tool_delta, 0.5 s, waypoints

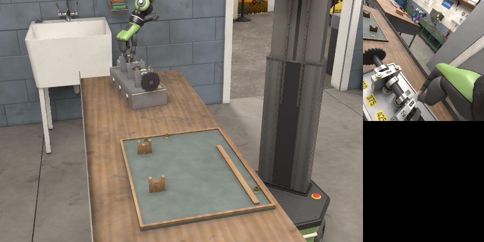R -230 531 1764, 0 100 -1, -73 -1 -68, 1, tips 16 36 125, 16 59 125, 7 45 63, -11 43 56. Base. Camera 1562, -1 43 90, 100 1 0

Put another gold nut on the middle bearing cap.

R500500511500500500499t501511497i502488496m500500500r500500500 B500500500
